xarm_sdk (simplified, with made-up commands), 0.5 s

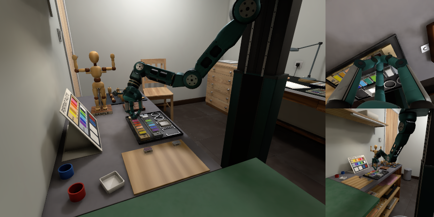R 471 -296 839, 0 0 -100, -94 -34 0, 0, tips 0 -6 153, 8 5 153, -8 4 153. Base. Camera 795 501 1215, -50 -78 -37, -84 54 -1
arm.set_servo_cartesian([471.2, -296.1, 839.0, 180.0, -0.2, -69.8])
arm.set_gripper_position(0)
arm.move_thumb(0.0, -5.7, 153.3)
arm.move_index(7.8, 4.5, 152.6)
arm.move_middle(-7.6, 4.4, 153.1)
base.move(0.0, 0.0, 0.0)

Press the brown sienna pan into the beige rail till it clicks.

arm.set_servo_cartesian([470.9, -296.1, 832.7, 179.9, -0.2, -69.8])
arm.move_thumb(0.0, 4.1, 147.8)
arm.move_index(-4.2, -2.5, 145.6)
arm.move_middle(4.5, -2.7, 145.8)
